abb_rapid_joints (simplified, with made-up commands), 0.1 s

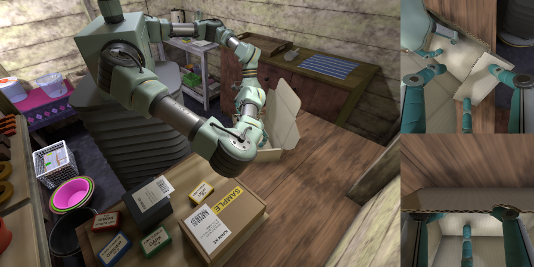R joints 64 44 -82 112 94 -104 45, 462 -215 838, 13 -3 -99, 58 81 5, 50, tips 0 -35 145, 25 15 145, -31 17 147. L joints 82 15 -95 88 111 -68 54, 495 -73 911, -3 -44 -90, -82 52 -22, 90, tips 0 53 146, 45 -26 147, -47 -28 146. Torso joints 396. Base. Camera 203 -729 1435, 6 73 -68, 99 -15 -6
T_ROB_R: MoveAbsJ [63.6,44.2,-82.1,111.6,93.6,-103.6,45.2], v10, fine, tool0;
T_ROB_R: g_MoveTo 50.0;
T_ROB_R: Set_thumb [0.0,-34.7,145.3];
T_ROB_R: Set_index [25.2,14.5,144.5];
T_ROB_R: Set_middle [-30.7,17.3,146.7];
T_ROB_L: MoveAbsJ [81.7,15.5,-95.4,88.3,111.2,-68.2,53.9], v10, fine, tool0;
T_ROB_L: g_MoveTo 90.1;
T_ROB_L: Set_thumb [0.0,52.6,146.5];
T_ROB_L: Set_index [44.8,-25.7,146.6];
T_ROB_L: Set_middle [-47.3,-27.6,146.4];
Set_torso [396.4];
Set_base [0.0,0.0,0.0];

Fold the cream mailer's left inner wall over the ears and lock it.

T_ROB_R: MoveAbsJ [61.8,44.6,-81.4,111.2,91.0,-101.4,43.4], v80, fine, tool0;
T_ROB_R: g_MoveTo 54.2;
T_ROB_R: Set_thumb [0.0,-34.2,146.0];
T_ROB_R: Set_index [29.6,17.6,146.3];
T_ROB_R: Set_middle [-30.9,17.3,146.7];
T_ROB_L: MoveAbsJ [80.7,16.7,-94.7,88.5,111.4,-67.4,52.2], v50, fine, tool0;
T_ROB_L: g_MoveTo 94.6;
T_ROB_L: Set_thumb [0.0,55.6,146.5];
T_ROB_L: Set_index [47.9,-27.7,146.7];
T_ROB_L: Set_middle [-47.3,-29.6,146.4];
Set_base [0.1,-0.1,0.0];
